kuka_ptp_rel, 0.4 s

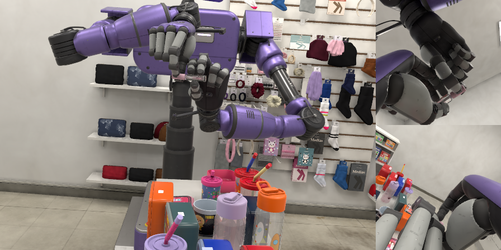R joints 85 13 -72 114 20 -117 85, 780 -24 366, 40 -7 -91, 88 -24 40, 2, tips 28 61 196, 31 101 198, 11 78 113, -17 74 100, -38 72 91. L joints 46 28 -75 112 -89 -69 103, 770 39 370, 98 -17 10, 10 -2 -99, 14, tips 26 -61 217, 41 -101 219, 11 -101 219, -18 -75 98, -39 -73 89. Torso joints 355. Camera 1954 3 455, -98 2 -20, 1 100 7

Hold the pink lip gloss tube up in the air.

R: PTP_REL {A1 -0.01, A2 -0.19, A3 -0.04, A4 -0.16, A5 -0.07, A6 -0.02, A7 0.02}
R: GRIP(0.0)
R: SET_index({index_x -0.8, index_y 1.3, index_z 0.8})
L: GRIP(0.0)
L: SET_index({index_x 0.0, index_y 1.0, index_z -0.2})
